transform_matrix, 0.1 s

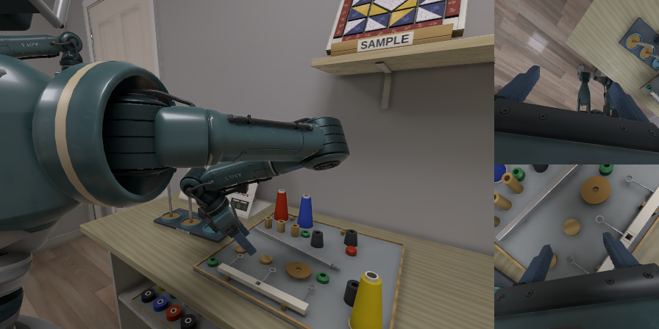R 336 -314 884, 22 -55 -81, -93 -37 0, 80. L 494 308 1231, 0 0 -100, 0 -100 0, 110. Base. Camera -224 -430 1217, 96 20 -22, 20 -98 -1
right matrix: 0.304 -0.928 0.217 0.336 -0.747 -0.374 -0.550 -0.314 0.591 0.005 -0.807 0.884; gripper: 0.080
left matrix: 1.000 0.001 0.000 0.494 0.001 -1.000 -0.001 0.308 0.000 0.001 -1.000 1.231; gripper: 0.110
base: 0.000 0.000 0.000

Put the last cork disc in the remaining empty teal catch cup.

right matrix: 0.192 -0.971 0.145 0.331 -0.764 -0.241 -0.599 -0.371 0.616 0.004 -0.788 0.885
left matrix: 1.000 0.001 0.000 0.494 0.001 -1.000 0.000 0.308 0.000 0.000 -1.000 1.231
